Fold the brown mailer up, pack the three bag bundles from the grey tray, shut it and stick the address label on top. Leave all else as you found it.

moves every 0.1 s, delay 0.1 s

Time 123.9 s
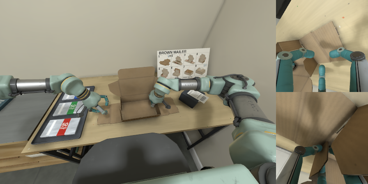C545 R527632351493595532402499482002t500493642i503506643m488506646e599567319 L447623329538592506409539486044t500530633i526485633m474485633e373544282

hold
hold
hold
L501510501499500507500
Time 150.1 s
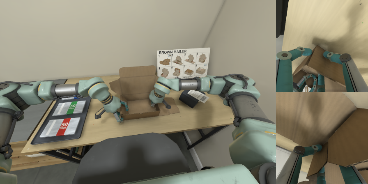C545 R527632351494595532401500483002t500491642i499505643m487504646e599567319 L474626324531595504408529526045t500513645i532481638m467476650e390562299

L505499500499500508500
L508500500498500514500
L509501501498500518500
L508501501497500520500
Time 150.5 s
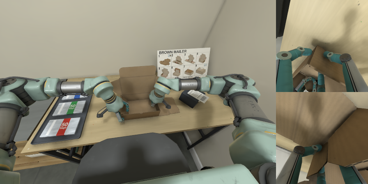C545 R527632351494595532401500483002t500491642i499505643m487504646e599567319 L476626324518598502405517526043t500514645i532481638m469478650e399557305

L507501501498500520500t500499500
L506502500498500520500t500497500
L505503500498500520500t500495499
L505503500497500520500t500492498
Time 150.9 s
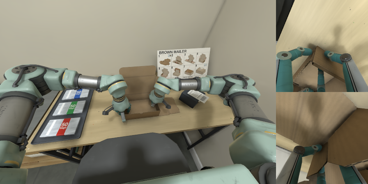C545 R527632351494595532401500483002t500491642i499505643m487504646e599567319 L477627324491600499404491525044t500515646i532481638m470478650e414550313

L504504500497500519500t500490496
L504503500498500514500
L503502500
hold
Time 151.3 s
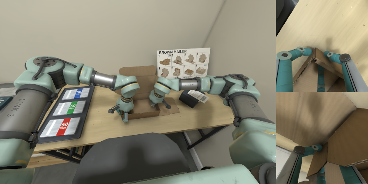C545 R527632351494595532401500483002t500491642i499505643m487504646e599567319 L477628324475597497406477525043t500514646i532481638m470478650e426547316

Lt500498498
Lt500497497
Lt500489498m505508497
Lt500489499m510510498
hold
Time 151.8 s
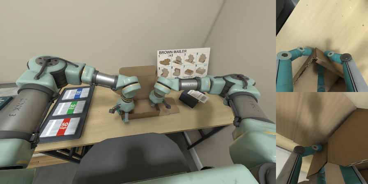C545 R527632351494595532401500483002t500491642i499505643m487504646e599567319 L477628324475597497406477525043t500515647i532481638m470479649e427547316

Lm509509499
hold
Lt500489496m508508498
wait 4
L500500499500501497500
L499500499500501495500
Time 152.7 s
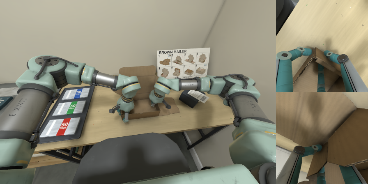C545 R527632351494595532401500483002t500491642i499505643m487504646e599567319 L477628324475597497406477525042t500515649i532481638m471479650e426546316

L498499499501500494500
L499498499501500494500
L499498499501500494500
L498497499500500494500
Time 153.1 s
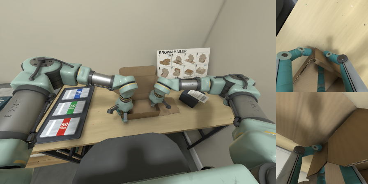C545 R527632351494595532401500483002t500491642i499505643m487504646e599567319 L476627324481598498405482525040t500513649i532481638m473480650e421548314

hold
L499498499500500498500
hold
hold
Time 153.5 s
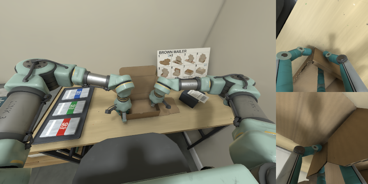C545 R527632351494595532401500483002t500491642i499505643m487504646e599567319 L476627324486599498404487526039t500511648i532480638m473480650e418548314

Lt500489494m505508497
Lt500482489m509510499
Lt500477485
Lt500476483
Lt500476483m508512498
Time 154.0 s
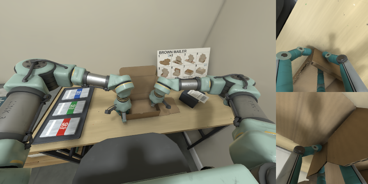C545 R527632351494595532401500483002t500491642i499505643m487504646e599567319 L476627324486599499404487526038t500508646i533480639m473477651e418548314

Lt500477483i499501500
Lt500478485m507514498
hold
hold
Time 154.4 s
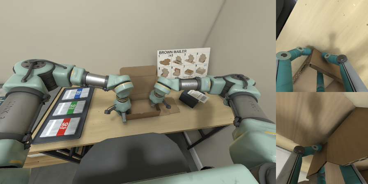C545 R528632351494595532401500483002t500491642i500505643m487504646e599567319 L476627324487599499404487526038t500506645i533479639m473476651e417548314

L501500500
L499501500499500502500
L498502500499500503500
L497502500
L497502500499499503500
L496502499499499503500
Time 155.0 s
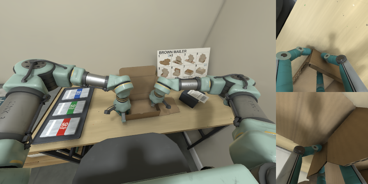C545 R527632351494595532401500483002t500491642i500505643m487504646e599567319 L475627324486599499404486526038t500504644i534479639m473473651e417548314

hold
L497503499
L498503499499499503500
hold
hold
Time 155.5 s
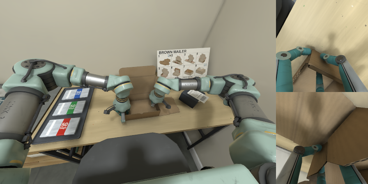C545 R527632351494595532401500483002t500491642i500505643m487504646e599567319 L474627324485599499405486526038t500503643i534480639m473472651e417548314

Lt500492494
Lt500485489
hold
hold
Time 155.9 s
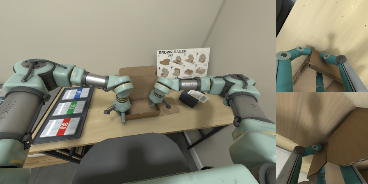C545 R527632351494595532401500483002t500491642i500505643m487504646e599567319 L474627324484599499405485526038t500503643i534480639m473473651e417548314

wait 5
L498502499499499498500
L497501499500499494500
L497500499500499491500
L498500499501500490500
L498499499501500490500e478507491
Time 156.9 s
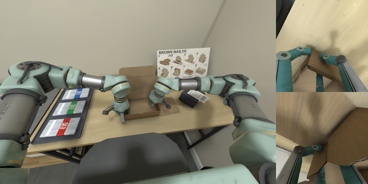C545 R527632351494595532401500483002t500491642i500505643m487504646e599567319 L474628324493600500404493526036t500502642i534480639m473473651e411551311

L499499499501499490500
L499499499501499490500
L500499500501499490500
L500500500501500493500
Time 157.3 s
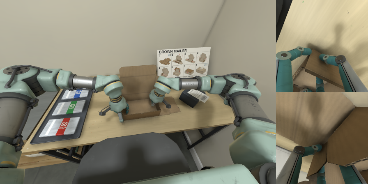C545 R528631351494595532401500483002t500491642i500505643m487504646e599566319 L474627324505600501403505526035t500500641i533480639m473474651e403553308

hold
L501499500500500499500i498501499
hold
hold
